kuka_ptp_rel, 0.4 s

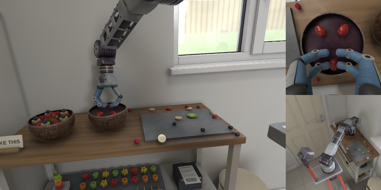R joints 55 71 50 9 69 -53, 655 -563 77, 2 22 -97, 100 -10 0, 14, tips 18 -17 129, 18 14 129, -18 15 130, -18 -15 130. Torso joints 523. Camera 559 118 329, -8 -95 -29, -99 10 -5

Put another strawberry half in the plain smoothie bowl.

PTP_REL {A1 0.00, A2 0.04, A3 -0.05, A4 0.00, A5 0.01, A6 0.00}
GRIP(24.9)
SET_thumb({thumb_x 0.0, thumb_y -3.5, thumb_z 1.0})
SET_index({index_x 0.0, index_y 7.5, index_z 1.4})
SET_middle({middle_x 0.0, middle_y 7.9, middle_z 1.8})
SET_ring({ring_x 0.0, ring_y -8.3, ring_z 1.8})
